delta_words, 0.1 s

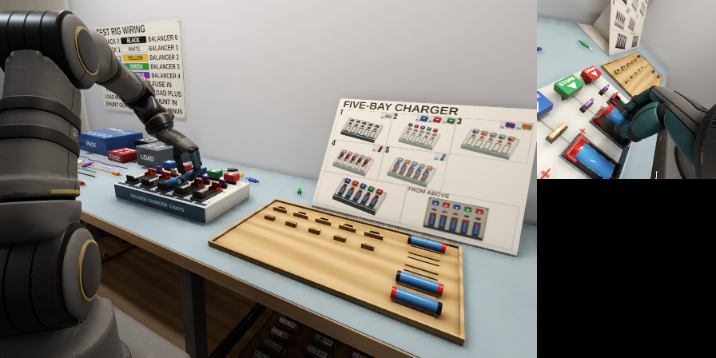R -186 222 678, 5 99 9, 90 0 -44, 13, tips 12 26 104, 18 52 105, 4 52 105. Base. Camera 1130, 1 32 95, 100 -3 0

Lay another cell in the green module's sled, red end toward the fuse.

R down 3 near 1 cw 1 close 13t501513496i500493498m500495498 B500500500
